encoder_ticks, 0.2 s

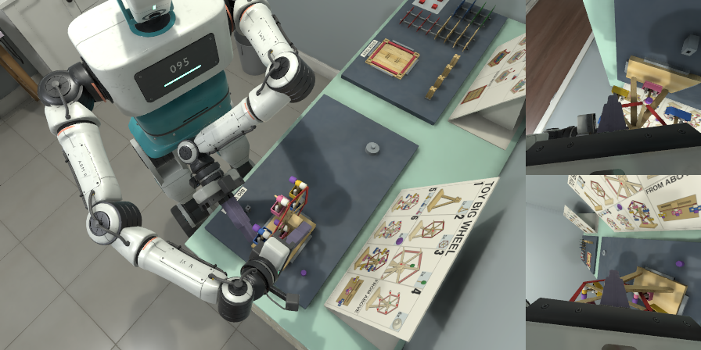R joints 73 15 -64 45 -58 82 8, 570 28 187, -21 84 -50, 12 -48 -87, 0. L joints 98 -12 -122 106 -146 95 -15, 491 -75 138, 90 -1 -43, -23 84 -50, 0. Torso joints 362. Base. Camera 744 -178 972, -39 24 -89, 60 80 -5
2883,2214,1325,2555,1389,2977,2144,0,3161,1911,664,3250,383,3126,1873,0,362,0,0,2048

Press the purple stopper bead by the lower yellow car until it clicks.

2880,2219,1325,2566,1390,2981,2148,0,3162,1915,659,3235,381,3122,1871,0,362,0,0,2048
